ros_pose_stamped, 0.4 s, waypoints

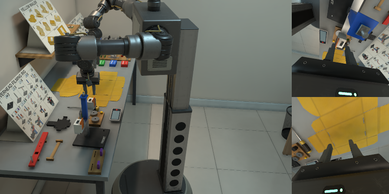R 340 -420 188, 0 0 -100, -36 -93 0, 53. L 379 55 244, -4 -24 -97, 99 -14 0, 31. Base. Camera 338 1418 1002, -16 -85 -50, -99 16 4
right_pose: {position: {x: 0.3397, y: -0.4205, z: 0.1875}, orientation: {x: -0.983, y: 0.182, z: -0.001, w: 0.002}}
right_gripper: {position: 0.0526}
left_pose: {position: {x: 0.3794, y: 0.0549, z: 0.2435}, orientation: {x: 0.750, y: 0.650, z: -0.092, w: 0.078}}
left_gripper: {position: 0.0307}
base: {forward: 0.0000, left: 0.0000, turn_left: 0.000}

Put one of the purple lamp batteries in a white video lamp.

right_pose: {position: {x: 0.3395, y: -0.4204, z: 0.1877}, orientation: {x: -0.983, y: 0.182, z: -0.001, w: 0.002}}
left_pose: {position: {x: 0.4083, y: 0.1413, z: 0.2871}, orientation: {x: 0.570, y: 0.818, z: -0.048, w: 0.067}}
left_gripper: {position: 0.0419}
